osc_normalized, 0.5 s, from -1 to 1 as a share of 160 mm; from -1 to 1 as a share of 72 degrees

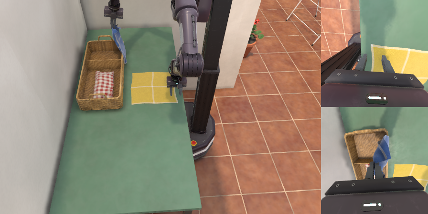R 512 -107 273, 19 3 -98, -97 -16 -19, 3. L 88 228 60, 0 0 -100, 99 14 0, 43. Base. Camera 78 1256 1149, 6 -64 -76, -100 -10 0

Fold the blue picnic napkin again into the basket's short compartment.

[0.592, 0.092, -0.298, 0.015, -0.108, 0.000, 1.00, 0.002, 0.002, -0.001, 0.000, 0.000, 0.000, 0.22, 0.000, 0.000, 0.000]
